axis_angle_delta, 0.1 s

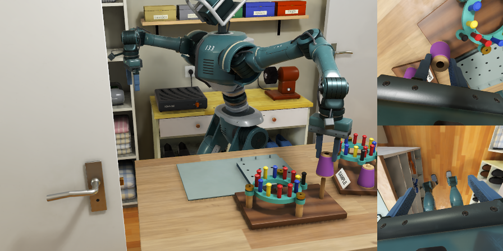R 437 -73 240, 0 0 -100, 0 -100 0, 110. L 79 758 171, -1 0 -100, 51 -86 0, 36. Base. Camera 859 1546 673, -36 -86 -36, -92 40 -3

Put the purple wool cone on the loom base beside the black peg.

left position: 0.1 -0.1 -0.2; gripper: 3.1
